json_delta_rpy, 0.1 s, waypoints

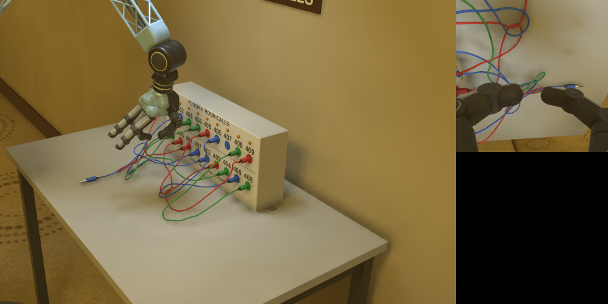R 619 -118 196, -9 23 -97, -99 -10 6, 21, tips 0 -23 158, 30 124 157, 0 21 160, -30 125 157. Base. Camera 137 -1589 888, 40 81 -43, 90 -43 3

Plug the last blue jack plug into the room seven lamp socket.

{"arm": {"position": {"x": -31.7, "y": 26.4, "z": 0.0}, "rotation": {"roll": 0.4, "pitch": 0.3, "yaw": 15.0}, "thumb": {"thumb_x": 0.0, "thumb_y": -0.3, "thumb_z": 0.1}, "index": {"index_x": 0.0, "index_y": -0.9, "index_z": 0.8}, "middle": {"middle_x": 0.0, "middle_y": -0.1, "middle_z": 0.1}, "ring": {"ring_x": 0.0, "ring_y": 0.0, "ring_z": 0.2}}, "base": {"forward": 0.2, "left": 0.0, "turn_left": 0.1}}
